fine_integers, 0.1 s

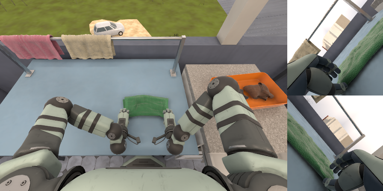R 395 -122 831, 55 0 -83, 83 -2 55, 22, tips 13 22 104, 18 57 105, 3 57 105, -10 57 102. L 398 94 832, 56 0 -83, -83 0 -56, 22, tips 13 -22 105, 18 -57 105, 3 -57 105, -11 -57 102. Base. Head 0 57. Camera 124 0 1476, 54 0 -84, 0 -100 0
39519,-12199,83131,19062,18770,5718,2235,1252,2202,10438,1758,5693,10549,335,5701,10500,-1029,5743,10175,39794,9440,83150,-18824,18922,-5764,2221,1257,-2204,10455,1768,-5678,10529,337,-5692,10538,-1053,-5711,10194,0,0,0,-3,9999

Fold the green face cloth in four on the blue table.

39199,-12293,83469,19123,18830,5634,2273,1286,2170,10498,1761,5686,10550,366,5708,10583,-1027,5750,10172,39478,9551,83481,-18885,18983,-5684,2222,1250,-2217,10454,1771,-5670,10531,336,-5634,10514,-1097,-5754,10188,-1,2,0,-7,9996
